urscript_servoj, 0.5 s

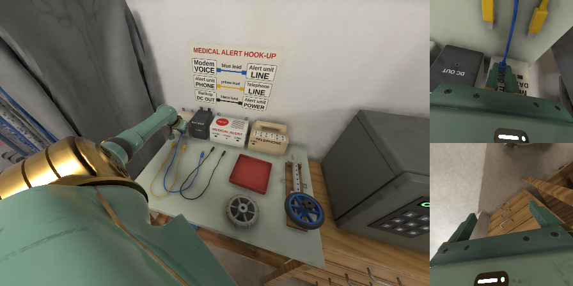R joints 13 41 -27 102 75 -108 63, 374 -319 775, 0 0 -100, 0 100 0, 110. L joints 16 54 5 61 67 -65 22, 455 693 857, 44 25 -86, -49 87 0, 14. Torso joints 369. Base. Head 47 43. Camera 113 61 1411, 50 53 -68, 73 -69 0
servoj([0.2247, 0.7196, -0.4645, 1.7841, 1.3019, -1.8883, 1.0928]) # right
rq_move(0) # right
servoj([0.2753, 0.9431, 0.0812, 1.0653, 1.1682, -1.1413, 0.3876]) # left
rq_move(223) # left
set_torso([0.369])
set_base([0.000, 0.000, 0.0000])
set_head([0.8121, 0.7495])

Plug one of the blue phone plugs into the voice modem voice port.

servoj([0.2233, 0.7207, -0.4635, 1.7839, 1.3017, -1.8861, 1.0907]) # right
servoj([0.2509, 0.9443, 0.0894, 1.0929, 1.1579, -1.1321, 0.4058]) # left
rq_move(255) # left
set_base([0.000, 0.000, -0.0001])
